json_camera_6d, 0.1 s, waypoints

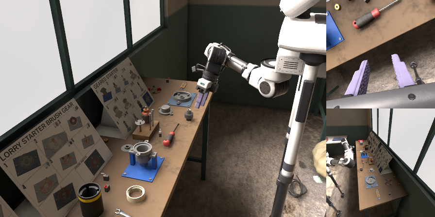R 162 -19 1313, -27 88 40, 52 -22 82, 40. Base. Camera 793, -3 -88 -47
{"arm": {"position": [0.162, -0.019, 1.313], "rotation": [-0.809, -0.430, 0.401, 0.523, -0.215, 0.825], "gripper": 0.040}, "base": [0.000, 0.000, 0.000]}

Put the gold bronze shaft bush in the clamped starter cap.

{"arm": {"position": [0.140, -0.037, 1.371], "rotation": [-0.804, -0.443, 0.396, 0.523, -0.211, 0.826], "gripper": 0.040}, "base": [0.000, 0.000, 0.000]}
